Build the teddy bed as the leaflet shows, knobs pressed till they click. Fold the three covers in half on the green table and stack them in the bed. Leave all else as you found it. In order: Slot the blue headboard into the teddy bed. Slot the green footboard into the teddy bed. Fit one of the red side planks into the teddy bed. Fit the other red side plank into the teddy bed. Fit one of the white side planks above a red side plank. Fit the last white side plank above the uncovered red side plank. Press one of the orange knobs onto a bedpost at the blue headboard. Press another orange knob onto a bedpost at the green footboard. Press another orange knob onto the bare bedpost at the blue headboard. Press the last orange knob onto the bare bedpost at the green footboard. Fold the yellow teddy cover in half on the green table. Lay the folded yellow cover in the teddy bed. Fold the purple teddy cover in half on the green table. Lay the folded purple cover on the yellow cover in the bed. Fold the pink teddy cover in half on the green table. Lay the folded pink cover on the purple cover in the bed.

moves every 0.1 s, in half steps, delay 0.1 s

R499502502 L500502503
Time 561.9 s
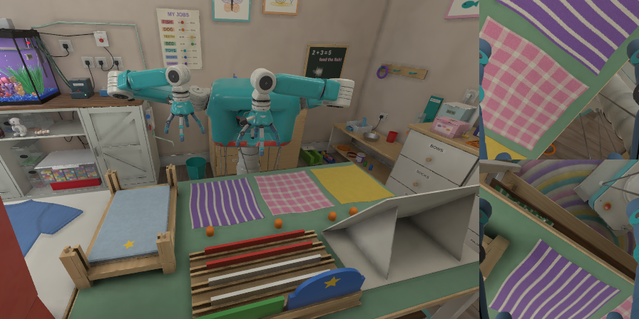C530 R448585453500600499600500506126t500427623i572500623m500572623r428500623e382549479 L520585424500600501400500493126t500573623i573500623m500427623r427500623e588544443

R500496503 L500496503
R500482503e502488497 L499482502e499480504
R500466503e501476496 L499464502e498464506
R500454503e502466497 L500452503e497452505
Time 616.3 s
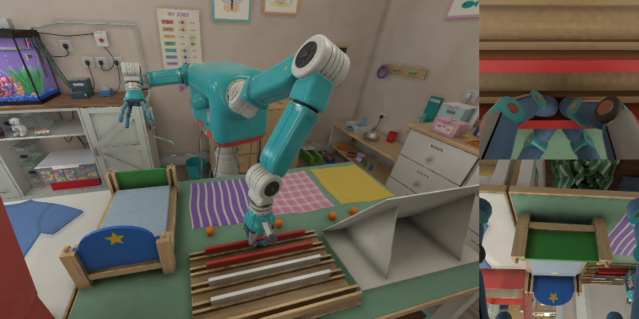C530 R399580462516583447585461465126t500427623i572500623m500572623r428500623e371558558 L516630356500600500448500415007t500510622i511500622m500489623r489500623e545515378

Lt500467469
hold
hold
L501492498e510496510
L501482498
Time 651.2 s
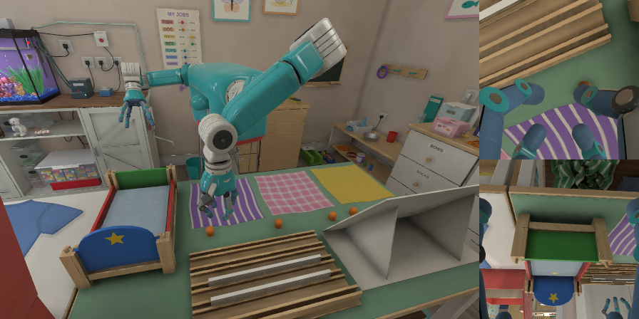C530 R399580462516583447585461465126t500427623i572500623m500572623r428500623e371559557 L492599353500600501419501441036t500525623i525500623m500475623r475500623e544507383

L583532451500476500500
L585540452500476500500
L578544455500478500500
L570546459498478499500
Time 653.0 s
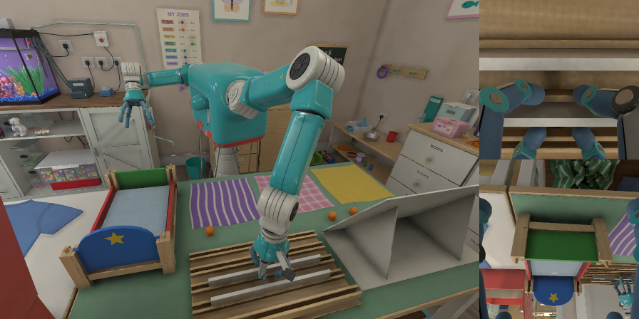C530 R399580462516583447585461465126t500427623i572500623m500572623r428500623e371559557 L522630335500600501448500414035t500524623i524500623m500476623r476500623e541520374

Lt500494500i494500500m500505500r505500500
Lt500494500i494500500r505500500
Lt500494500i494500500m500505500r505500500
Lt500494500i494500500m500505500r505500500
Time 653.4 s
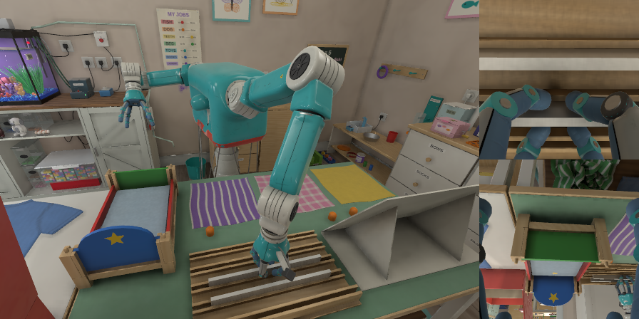C530 R399580462516583447585461465126t500427623i572500623m500572623r428500623e371559557 L522630335500600501448500414021t500516624i517500624m500481623r482500623e541520374

Lt500494500i494500500m500505500r505500500
Lt500499499i494500499m500505500r503500500
Lt500497499i497500499m500501500r502500499
Lt500484490i479500486m500520488r522500487
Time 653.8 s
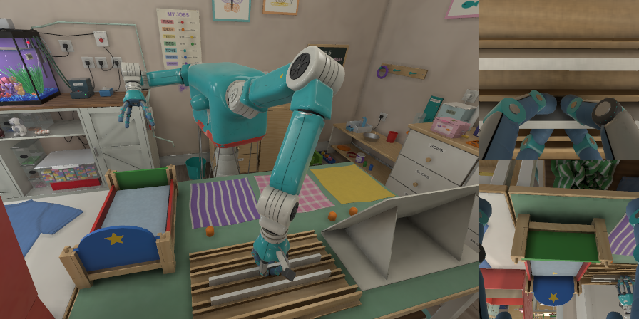C530 R399580462516583447585461465126t500427623i572500623m500572623r428500623e371559557 L522630335500600500448500414013t500511624i512500624m500485624r485500624e541520374

Lt500471478i463500466m500536468r538500467
Lt500464465i457500447m500543449r544500448
Lt500466467i458500449m500542453r543500450
hold
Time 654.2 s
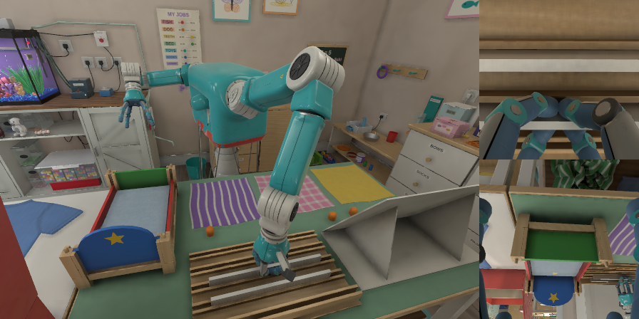C530 R399580462516583447585461465126t500427623i572500623m500572623r428500623e371559557 L522630335500600500448500415008t500508622i510500623m500488622r488500622e541520374

Lt500467468
Lt500469471i459500452m500541456r542500453
hold
Lt500467469i458500449m500542453r543500450
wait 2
L500492503
L500482503
L500476503
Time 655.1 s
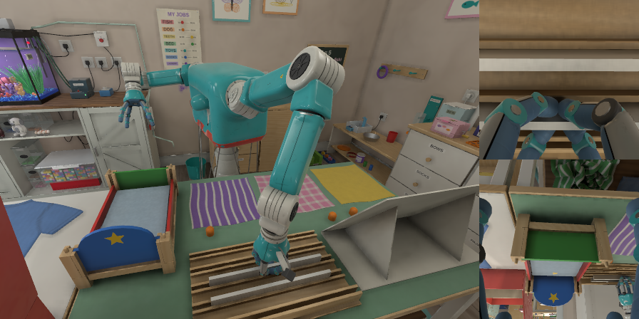C530 R399580462516583447585461465126t500427623i572500623m500572623r428500623e371559557 L522630335500600501448500415007t500508622i510500623m500488622r488500622e541519374

L500478503
L501478498
L501478498t500471475i461500458m500539461r540500459
L502474501500504500500t500476481i465500467m500534470r536500468
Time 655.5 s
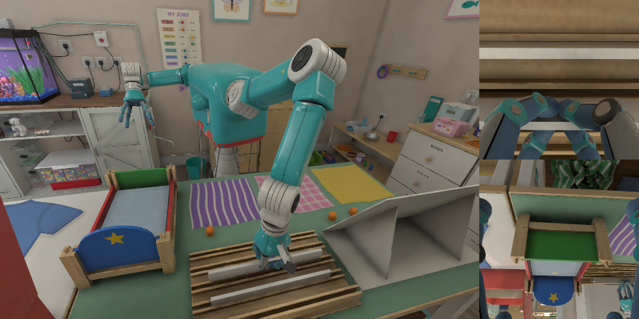C530 R399580462516583447585461465126t500427623i572500623m500572623r428500623e371559557 L522624335500600501448500415007t500508622i510500623m500488622r488500622e543516376

L502468501500510500500
L500456500500516500500e517480524
L500448500500520500500
L499444504500524500500
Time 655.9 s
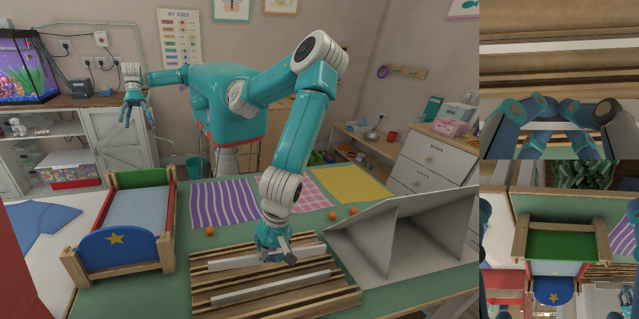C530 R399580462516583447585461465126t500427623i572500623m500572623r428500623e371559557 L522617335500600501442501418008t500508622i510500623m500488622r488500622e545512380

L492446511500528500500t500474479i463500464m500536467r537500465
L481450521500530500500t500471475i461500458m500539461r540500459
L471454531500530500500t500469472i459500452m500541455r542500453
L462458540500528500500t500468470i458500449m500542452r543500450
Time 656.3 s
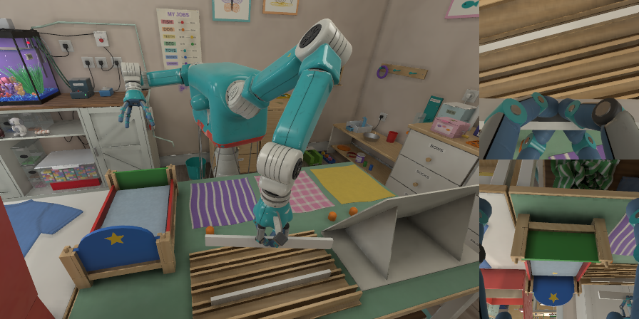C530 R399580462516583447585461465126t500427623i572500623m500572623r428500623e370559557 L518603338500600501425501434007t500508622i510500623m500488622r488500622e548506388

L456462545500528500500
L450466550500530500500
L447470551499530502500
L445472550500528500500
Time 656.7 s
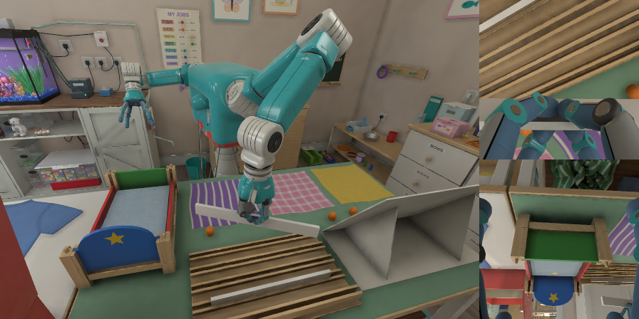C530 R399580462516583447585461465126t500427623i572500623m500572623r428500623e371559557 L510596347501600500413501450007t500508622i510500623m500488622r488500622e549502392

L446476545502528501500t500469472i459500452m500541455r542500453
L447480541502530501500t500474479i462500462m499537465r538500463e503506495
L446484538500530500500t500476482i465500467m499534470r536500468e500512486
L446486535501528498500m499534470e492514480
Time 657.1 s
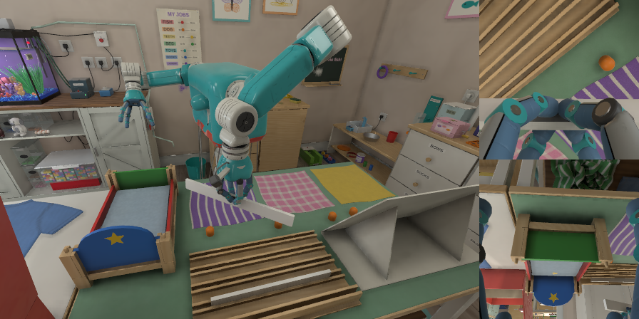C530 R399580462516583447585461465126t500427623i572500623m500572623r428500623e371559557 L498590357500600500404500471007t500508622i510500623m500488622r488500622e549501393

L443486536503528500500m499534470
L439486535503530500500
L436488535501530498500
L434490534501528498500t500473478i462500461m499537464r539500462
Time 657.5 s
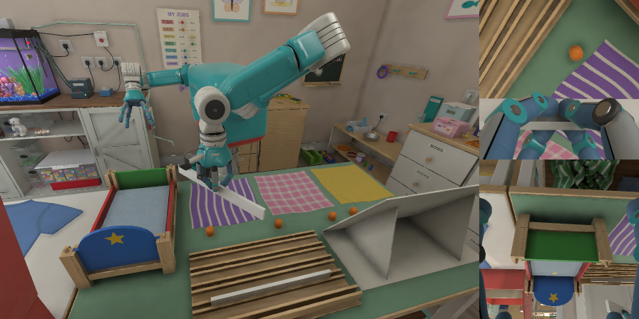C530 R399580462516583447585461465126t500427623i572500623m500572623r428500623e370559557 L485586365501600501400502493008t500508622i510500623m500488622r488500622e547505387

L433490533501528498500t500470474i460500455m499540458r541500456
L430490529501530498500t500468470i458500448m500542451r543500449
L430492526503530500500
L428494522503530500500
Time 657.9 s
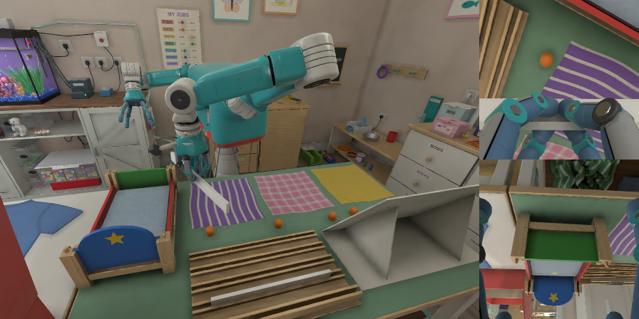C530 R399580462516583446585461465126t500427623i572500623m500572623r428500623e370559557 L470584372504600501401503515007t500508622i510500623m500488622r488500622e539515375

L428496518501528498500
L429498511501528498500
L428498505501526498500e411568467
L424500500500520500500e409550480
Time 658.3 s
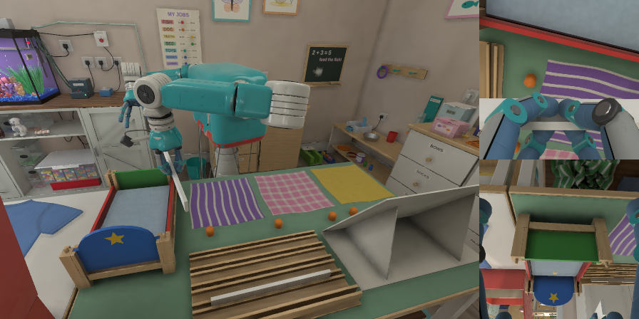C530 R399580462516583447585461465126t500427623i572500623m500572623r428500623e370559557 L454582376505600502407504536007t500508622i510500623m500488622r488500622e522535362

L417504496500512500500
L413508492500508500500t500470474i459500452m499541455r542500453e409528497
L409508490499508502500t500474480i462500462m499537465r538500463e410510503
L408508489499508502500t500475481i463500464m499536466r538500464e413498509
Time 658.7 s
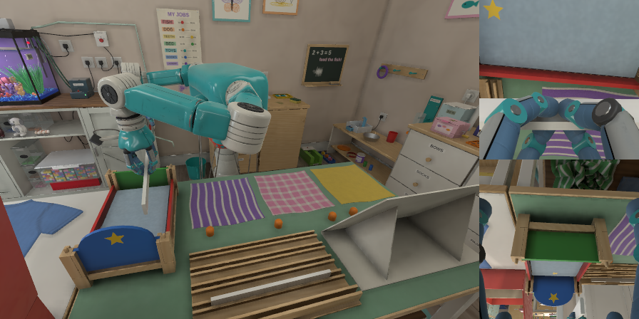C530 R399580462516583447585461465126t500427623i572500623m500572623r428500623e370559557 L435583375506600502411504546007t500508622i510500623m500488622r488500622e502545359

L407512486499506502500t500472477i461500458m499539460r540500458e414498515
L414514486499506502500t500469473i459500451m499541454r542500452e420508520
L422516486499508502500t500468471i458500448m499542451r543500449
L435518488499508502500
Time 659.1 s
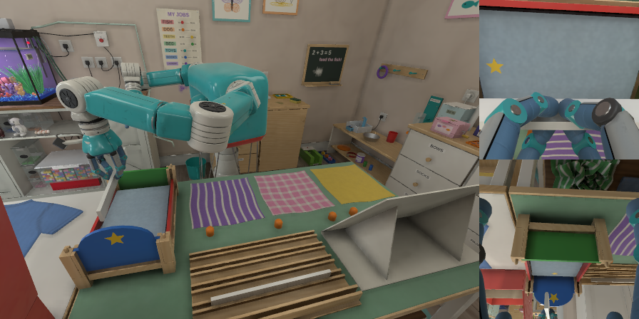C530 R399580462516583447585461465126t500427623i572500623m500572623r428500623e371558558 L415585372506600502414504551007t500508622i510500623m500488622r488500622e483546362

L445526491500506500500m499542451
L459536493t500470474i459500452m499541455r542500453
L475548494t500474480i462500462m499537464r538500462
L488546496499500502500t500477483i465500467m499535469r536500467
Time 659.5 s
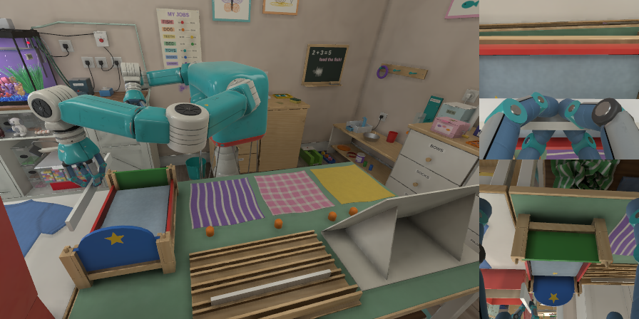C530 R399580462516583447585461465126t500427623i572500623m500572623r428500623e371558558 L402591369506600502416504555007t500508622i510500623m500488622r488500622e471549367

L492536497m499535469
L497520500m499535469
hold
L502500501
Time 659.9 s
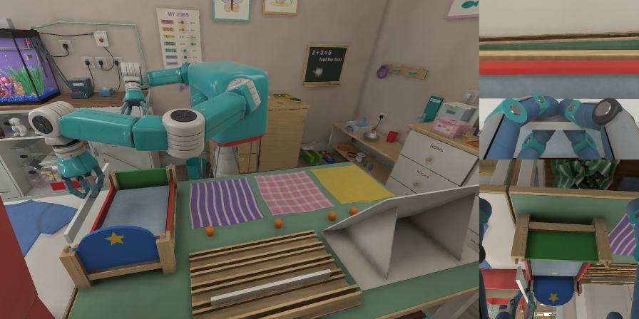C530 R399580462516583447585461465126t500427623i572500623m500572623r428500623e371558558 L400599369506600501416504555008t500508622i510500623m500488622r488500622e469552368

hold
hold
L502502501
L502506501
L501508498497500500500
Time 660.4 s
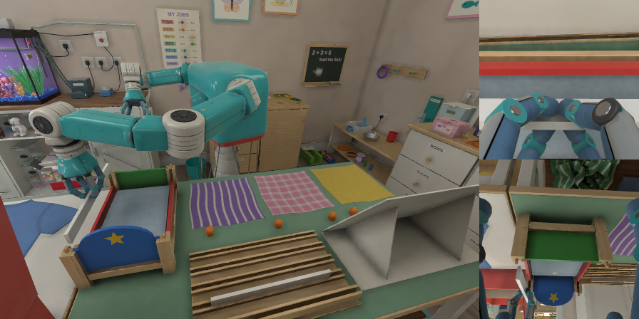C530 R399580462516583447585461465126t500427623i572500623m500572623r428500623e371558558 L400599369506600501416504555008t500508622i510500623m500488622r488500622e469552368

L501508498
L500506500
L500506500500498500500
L500508500
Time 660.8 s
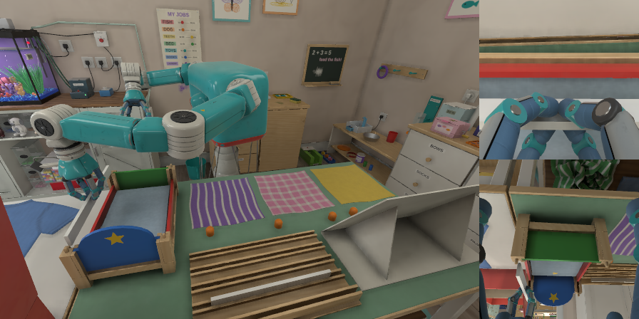C530 R399580462516583447585461465126t500427623i572500623m500572623r428500623e371558558 L400600368506600500416505555008t500508622i510500623m500488622r488500622e469553368

L502512501m499535469
L502512501m499535469
L502510501m499535469
L502512501t499475482i463500464m499536466r538500464
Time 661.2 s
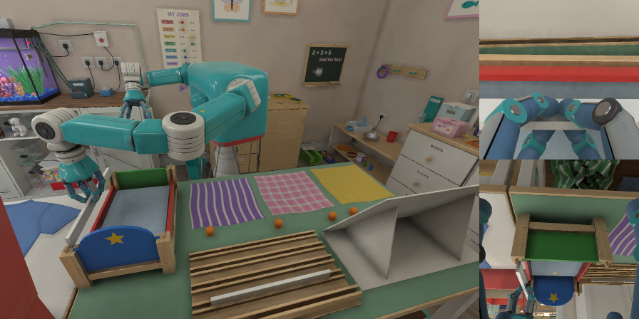C530 R399580462516583447585461465126t500427623i572500623m500572623r428500623e371558558 L400603368506600500416505554008t500508622i510500623m500488622r488500622e469554368

L502512501t499472478i461500458m499539460r540500458
L503512500t499469473i459500451m499541453r542500451
L503512500t499468471i458500448m499542451r543500448
L503512500t499471475i460500454m499540456r541500454
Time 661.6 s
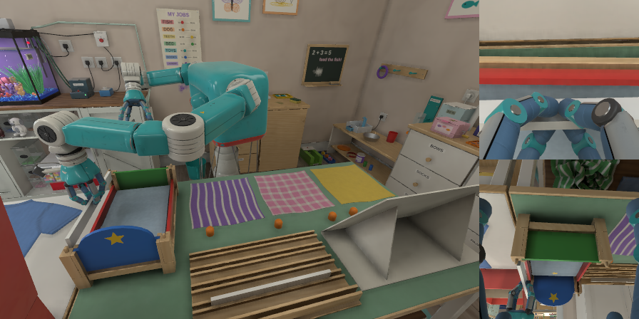C530 R399580462516583446585461465126t500427623i572500623m500572623r428500623e371558558 L399605368506600499416505554007t500508622i510500623m500488622r488500622e469555368

L503514500t499469472i458500448m499542451r543500449
L503512500m499542451
L502510501m499542451
L502510501t499469472m499542451
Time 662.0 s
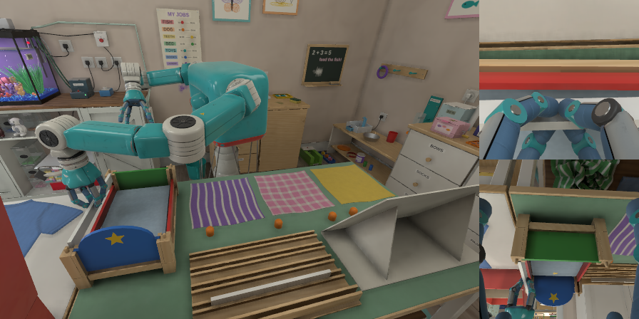C530 R399580462516583447585461465126t500427623i572500623m500572623r428500623e371558558 L400607368506600500416505554007t500508622i510500623m500488622r488500622e469556368

L502512501
L502512501
L503512500
L503510500
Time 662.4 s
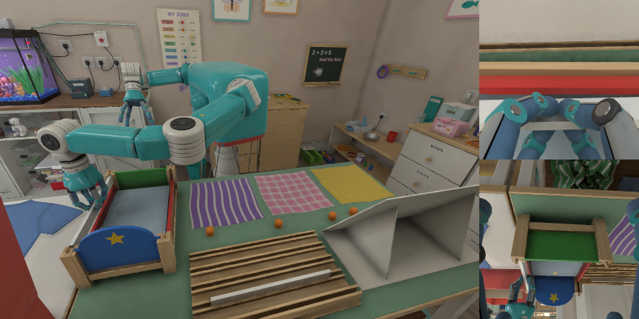C530 R399580462516583447585461465126t500427623i572500623m500572623r428500623e371558558 L400610368506600500416505554007t500508622i510500623m500488622r488500622e469557368

L502510501
L502510501
L500510500
L500512500
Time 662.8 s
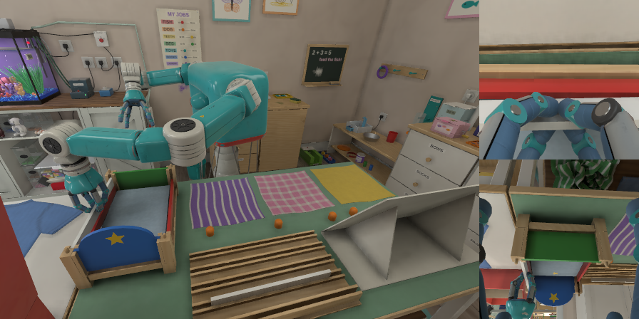C530 R399580462516583447585461465126t500427623i572500623m500572623r428500623e371558558 L400612368506600500416505554007t500508622i510500623m500488622r488500622e469558368

L502512501
L502512501
L502510501m499542450
hold
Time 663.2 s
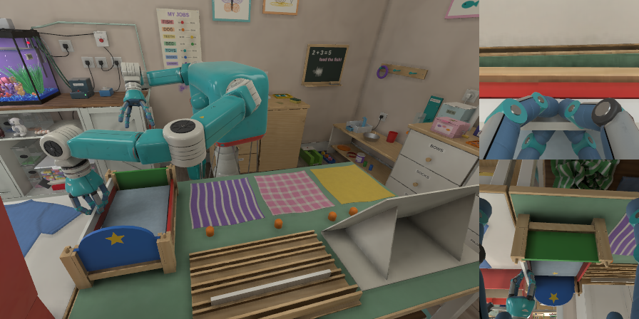C530 R399580462516583446585461465126t500427623i572500623m500572623r428500623e371558558 L400613368505600500416505554007t500508622i509500622m500488622r488500622e469559369

hold
L502502501
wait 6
Lt500483488i472500478m499528479r529500478
Lt500499500i499500500m500501500r501500500
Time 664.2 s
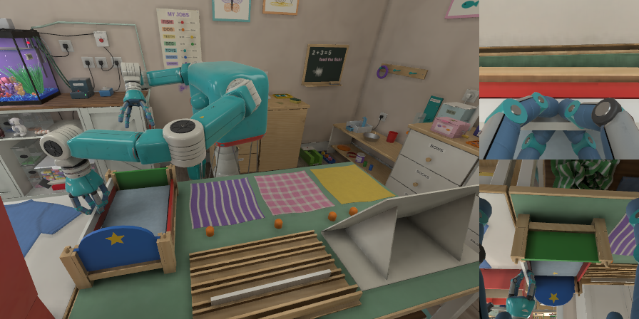C530 R399580462516583447585461465126t500427623i572500623m500572623r428500623e371558558 L399613368506600500416505554007t500508622i509500622m500488622r488500622e469559369

Lt500501500i501500500m500499500r499500500
Lt500502500i503500500m500497500r497500500
Lt500503499i504500499m500497499r497500499
Lt500509500i509500500m500492500r493500500
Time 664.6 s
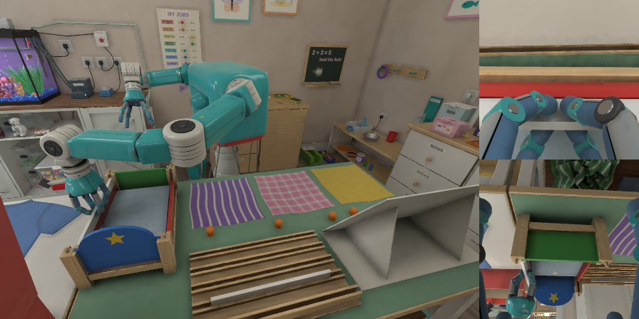C530 R399580462516583447585461465126t500427623i572500623m500572623r428500623e371558558 L400613368506600500416505554013t500511623i512500623m500485623r485500623e469559369

Lt500515500i515500500m500487500r487500500
Lt500514500i512500500r489500500
Lt500507500i507500500m500496500r495500500
Lt500501500
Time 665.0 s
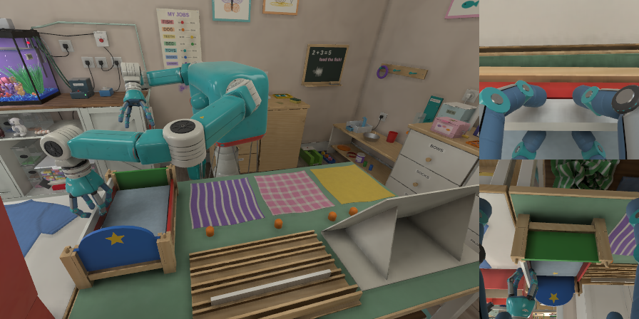C530 R399580462516583447585461465126t500427623i572500623m500572623r428500623e371558558 L400613368506600500416505554038t500525623i524500622m500474622r474500623e469559369

Li500500501m500502501
hold
Lr501500500
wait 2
L503486500
L503470500
L502458501499498502500
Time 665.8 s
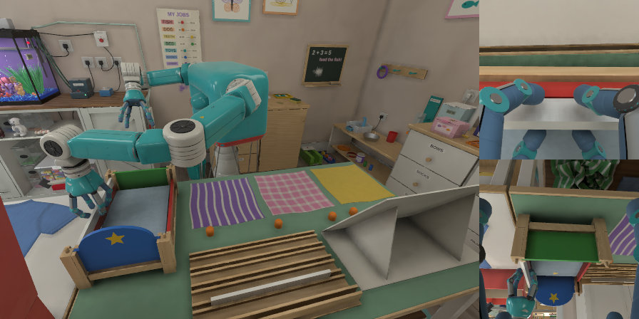C530 R399580462516583447585461465126t500427623i572500623m500572623r428500623e371558558 L400612368506600500416505554037t500525623i525500623m500475623r475500623e469558369

L504454501499494502500
L518458503499484502500
L535464505500474503500
L557470506500470503500
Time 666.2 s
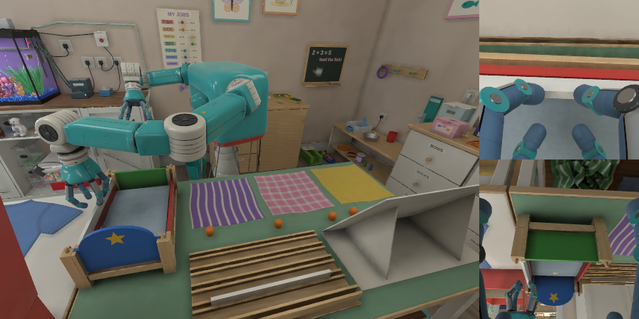C530 R399580462516583447585461465126t500427623i572500623m500572623r428500623e371558558 L401603368505600500413504549037t500525623i525500623m500475623r475500623e471554367

L575476509500468503500
L588480511499468504500
L592484511498470503500
L594490510499468502500
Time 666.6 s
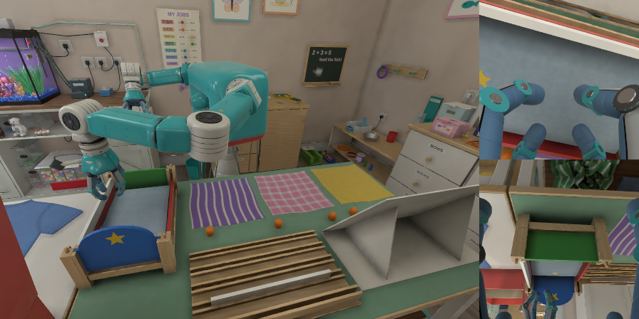C530 R399580462516583447585461465126t500427623i572500623m500572623r428500623e371558558 L416597370501600500404501527037t500525623i525500623m500475623r475500623e486550361

L587496508500470503500
L584500503502472501500
L580502498503472500500
L583502490500472500500
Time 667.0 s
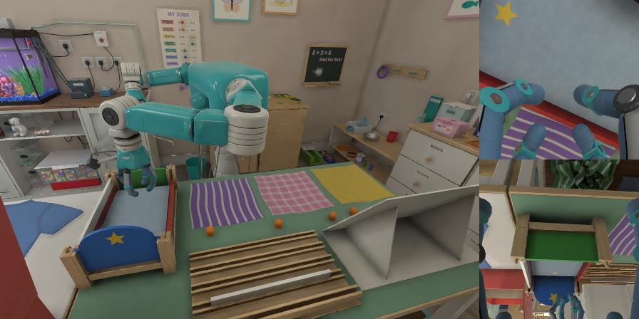C530 R399580462516583447585461465126t500427623i572500623m500572623r428500623e371558558 L435595371500600499400500505036t500525623i525500623m500475623r475500623e506544359

L583504483500474500500
L584504478501474498500
L583506473501474498500
L582506470500474500500
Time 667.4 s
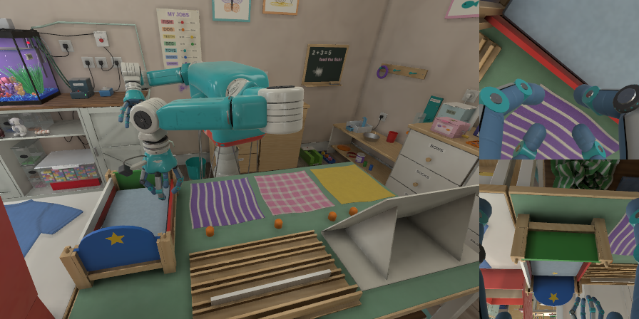C530 R399580462516583447585461465126t500427623i572500623m500572623r428500623e371558558 L453595368500600499401500484036t500525623i525500623m500475623r475500623e524533362

L584506468500474500500
L581506464500474500500
L580508463500474500500
L577510464500474500500
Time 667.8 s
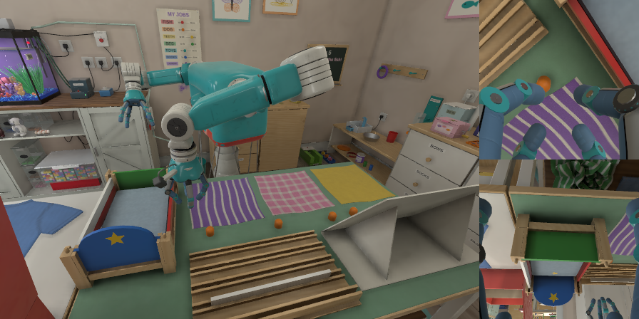C530 R399580462516583447585461465126t500427623i572500623m500572623r428500623e371558558 L471596361500600499406500465036t500525623i525500623m500475623r475500623e537517372

L575510463500476500500
L576512458500476500500
L577514454500478500500e519482525
L581520447500478500500
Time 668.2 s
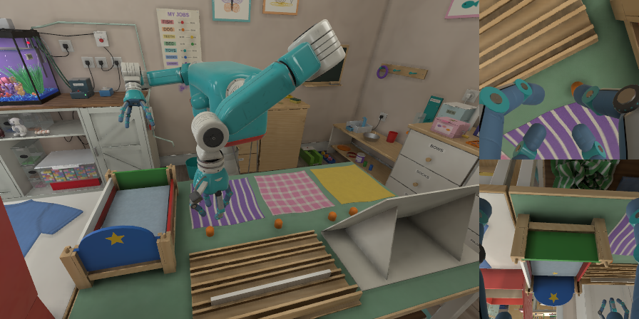C530 R399580462516583447585461465126t500427623i572500623m500572623r428500623e371558558 L488598352500600500415500447036t500525623i525500623m500475623r475500623e542507381

L582524443500478500500
L582528440500478500500
L579532441500478500500
L573538441498478499500
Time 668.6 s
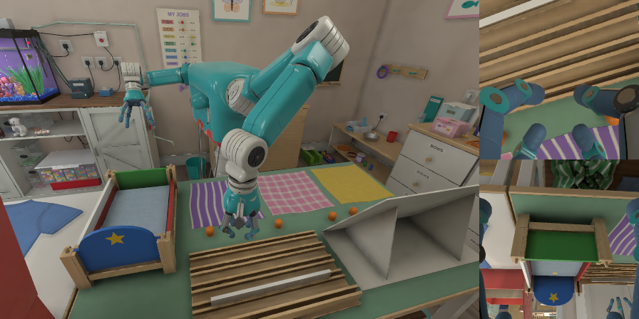C530 R399580462516583446585461465126t500427623i572500623m500572623r428500623e371558558 L505603340500600500425500434036t500525623i525500623m500475623r475500623e545507383

L565540446498478499500
L558542453500478500500
L547544462500478500500
L531548473500480500500
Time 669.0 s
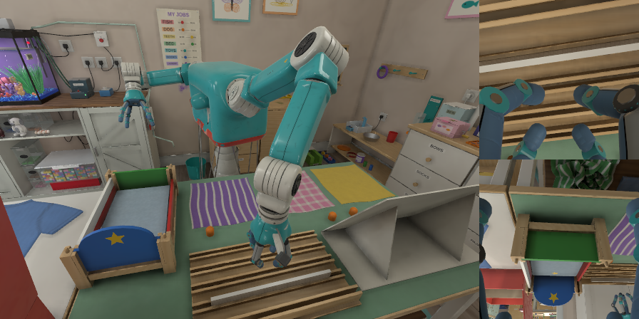C530 R399580462516583446585461465126t500427623i572500623m500572623r428500623e371558558 L520611328500600500437500422036t500525623i525500623m500475623r475500623e544512378

L519552484498482499500
L509558494498488499500
L503560500
L500550500500500500500
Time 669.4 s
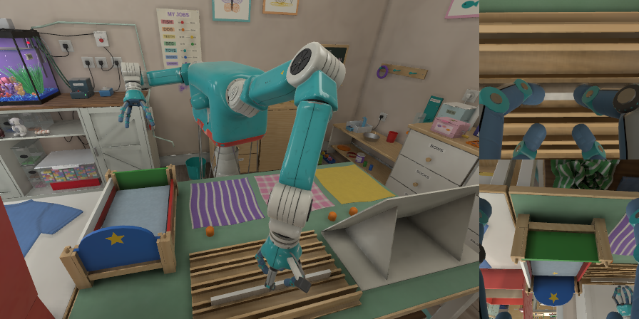C530 R399580462516583446585461465126t500427623i572500623m500572623r428500623e371558558 L525624324500600500448500414036t500525623i525500623m500475623r475500623e540521372

L500538500
L500520500
hold
L500502503
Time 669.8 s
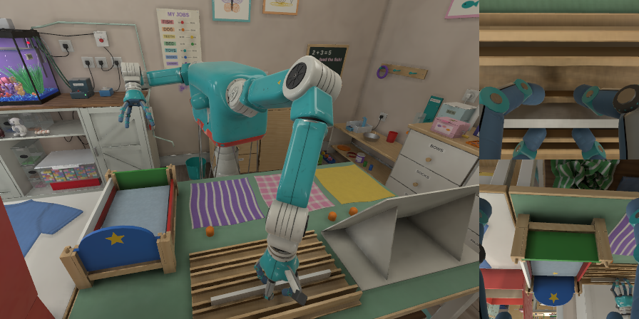C530 R399580462516583447585461465126t500427623i572500623m500572623r428500623e371558558 L525630324500600500448500415036t500525623i525500623m500475623r475500623e539524370

hold
Lt500497501i495500500m500505500r503500501
Lt500496501i494500500r504500501
Lt500495500m500506500r504500500
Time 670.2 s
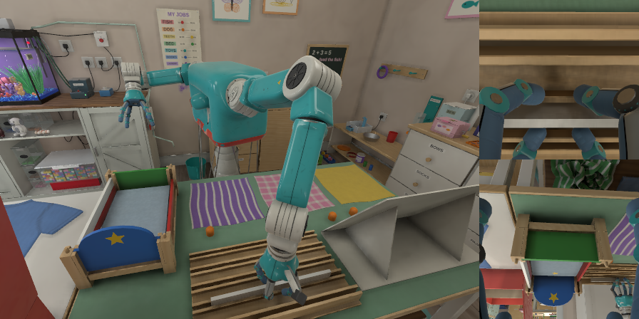C530 R399580462516583447585461465126t500427623i572500623m500572623r428500623e371558558 L524630324500600500448500415035t500524623i524500623m500476623r475500623e539524370

Lt500494500i494500500m500506500r506500500
Lt500494500i494500500m500506500r506500500
Lt500495500i494500500m500506500r506500500
Lt500494500i494500500m500506500r506500500
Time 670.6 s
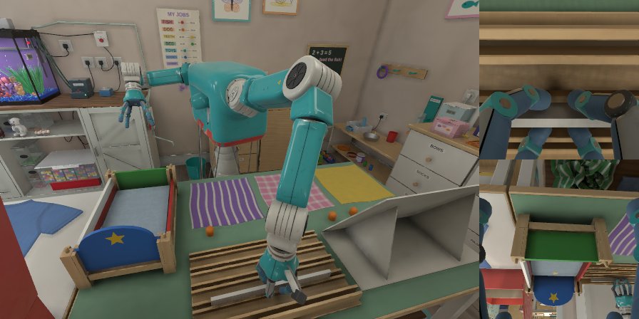C530 R399580462516583447585461465126t500427623i572500623m500572623r428500623e371558558 L524630324500600500448500415022t500518623i517500624m500483624r481500624e539524370

Lt500494500i494500500m500506500r506500500
Lt500494499i493500499r506500499
Lt500498499i497500498m500503498r503500499
Lt500484490i476500484m500524484r523500485
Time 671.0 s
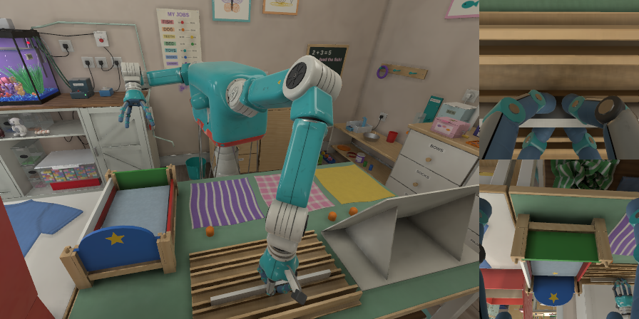C530 R399580462516583446585461465126t500427623i572500623m500572623r428500623e371558558 L524630324500600500448500415013t500512624i513500625m500487625r486500624e539524370

Lt500472478i461500464m500540463r538500465
Lt500466467i456500447m500544446r543500448
Lm500544448r542500450
Lt500468470
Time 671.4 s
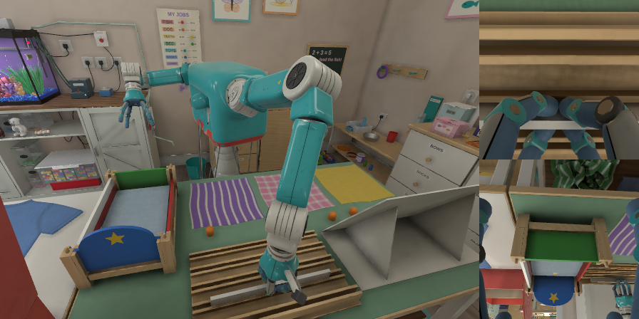C530 R399580462516583447585461465126t500427623i572500623m500572623r428500623e371558558 L524630324500600500448500415007t500509622i510500623m500489623r489500622e539524370

hold
Lt500469471
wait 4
L500504500
hold
hold
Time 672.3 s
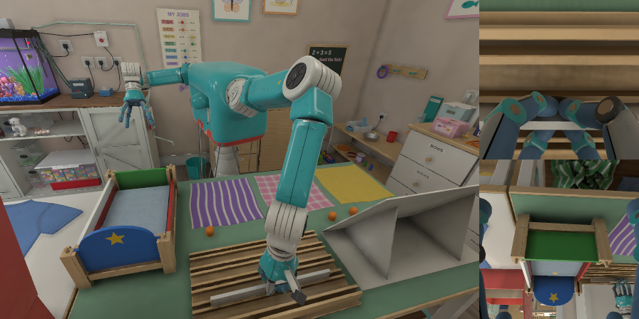C530 R399580462516583446585461465126t500427623i572500623m500572623r428500623e371558558 L524630324501600500448500415007t500509621i510500623m500489623r489500622e539524370

hold
L500492500
L500482500
L502478501
L503478500
